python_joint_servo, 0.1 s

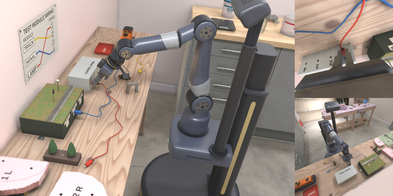R joints -15 13 90 -13 44 22, 550 94 51, 57 -1 -82, 1 100 0, 12. Torso joints 283. Base. Camera 225 1281 771, 6 -84 -54, -99 -13 10
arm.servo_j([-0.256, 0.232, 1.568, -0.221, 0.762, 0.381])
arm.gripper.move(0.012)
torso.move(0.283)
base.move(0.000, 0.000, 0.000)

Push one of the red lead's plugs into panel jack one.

arm.servo_j([-0.251, 0.252, 1.545, -0.218, 0.749, 0.373])
arm.gripper.move(0.000)
